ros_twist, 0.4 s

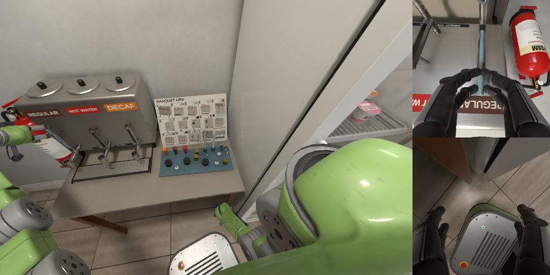R 225 -234 443, -3 -15 -99, -89 -45 9, 126, tips 18 -74 147, 18 74 147, -18 74 147, -18 -74 147. L 778 410 1060, 72 -23 -65, 30 95 -1, 0, tips 18 5 146, 18 -8 146, -18 -12 147, -18 12 147. Base. Head -26 50. Camera 103 -33 1526, 58 -28 -77, -43 -90 0

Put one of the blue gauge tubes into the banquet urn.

right_twist: {linear: {x: 0.000, y: 0.000, z: 0.000}, angular: {x: 0.00, y: 0.00, z: 0.00}}
right_gripper: {position: 0.126}
right_thumb: {thumb_x: 0.000, thumb_y: 0.000, thumb_z: 0.000}
right_index: {index_x: 0.000, index_y: 0.000, index_z: 0.000}
right_middle: {middle_x: 0.000, middle_y: 0.000, middle_z: 0.000}
right_ring: {ring_x: 0.000, ring_y: 0.000, ring_z: 0.000}
left_twist: {linear: {x: -0.001, y: -0.001, z: -0.046}, angular: {x: 0.00, y: 0.00, z: 0.00}}
left_gripper: {position: 0.000}
left_thumb: {thumb_x: 0.000, thumb_y: 0.000, thumb_z: 0.000}
left_index: {index_x: 0.000, index_y: 0.000, index_z: 0.000}
left_middle: {middle_x: 0.000, middle_y: 0.000, middle_z: 0.000}
left_ring: {ring_x: 0.000, ring_y: 0.000, ring_z: 0.000}
cmd_vel: {linear: {x: 0.000, y: 0.000}, angular: {z: 0.000}}
head: {pan: 0.00, tilt: 0.00}
